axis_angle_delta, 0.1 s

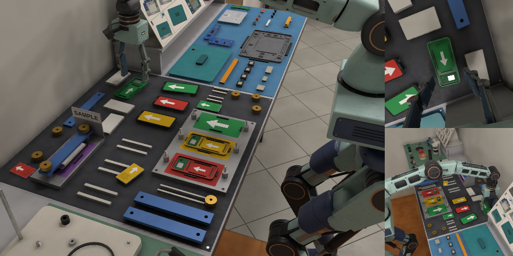R 724 -41 829, 1 1 -100, 99 -13 1, 72. Base. Camera 141 936 1477, 28 -73 -62, -93 -36 0

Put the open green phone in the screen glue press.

position: -0.4 -0.4 -1.6; rotation: -0.83 0.54 -0.14 0.4
base: 0.0 0.0 0.0
